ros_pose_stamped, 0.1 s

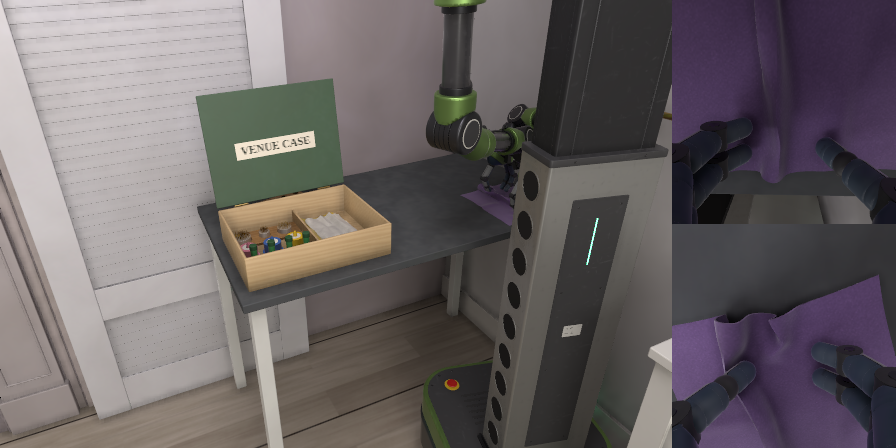R 440 -90 22, 0 0 -100, 19 -98 0, 44, tips 0 -31 145, 12 30 147, -12 30 147. L 282 -119 21, 0 0 -100, 19 -98 0, 50, tips 0 34 146, 12 -33 147, -12 -33 147. Base. Camera -1005 655 715, 88 -12 -46, -16 -99 -4
right_pose: {position: {x: 0.4397, y: -0.0902, z: 0.0222}, orientation: {x: 0.995, y: 0.096, z: -0.001, w: 0.001}}
right_gripper: {position: 0.0440}
right_thumb: {thumb_x: 0.0000, thumb_y: -0.0313, thumb_z: 0.1454}
right_index: {index_x: 0.0115, index_y: 0.0298, index_z: 0.1469}
right_middle: {middle_x: -0.0115, middle_y: 0.0298, middle_z: 0.1469}
left_pose: {position: {x: 0.2821, y: -0.1191, z: 0.0213}, orientation: {x: -0.996, y: -0.093, z: -0.001, w: 0.001}}
left_gripper: {position: 0.0501}
left_thumb: {thumb_x: 0.0000, thumb_y: 0.0342, thumb_z: 0.1455}
left_index: {index_x: 0.0115, index_y: -0.0332, index_z: 0.1469}
left_middle: {middle_x: -0.0115, middle_y: -0.0328, middle_z: 0.1468}
base: {forward: 0.0000, left: 0.0000, turn_left: 0.000}

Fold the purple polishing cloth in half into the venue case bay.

right_pose: {position: {x: 0.4398, y: -0.0898, z: 0.0236}, orientation: {x: 0.995, y: 0.096, z: -0.001, w: 0.001}}
right_gripper: {position: 0.0443}
right_thumb: {thumb_x: 0.0000, thumb_y: -0.0320, thumb_z: 0.1454}
right_index: {index_x: 0.0115, index_y: 0.0300, index_z: 0.1468}
right_middle: {middle_x: -0.0115, middle_y: 0.0299, middle_z: 0.1469}
left_pose: {position: {x: 0.2822, y: -0.1187, z: 0.0227}, orientation: {x: -0.996, y: -0.093, z: -0.001, w: 0.001}}
left_gripper: {position: 0.0504}
left_thumb: {thumb_x: 0.0000, thumb_y: 0.0346, thumb_z: 0.1455}
left_index: {index_x: 0.0115, index_y: -0.0334, index_z: 0.1469}
left_middle: {middle_x: -0.0115, middle_y: -0.0329, middle_z: 0.1467}
base: {forward: 0.0000, left: -0.0002, turn_left: 0.000}
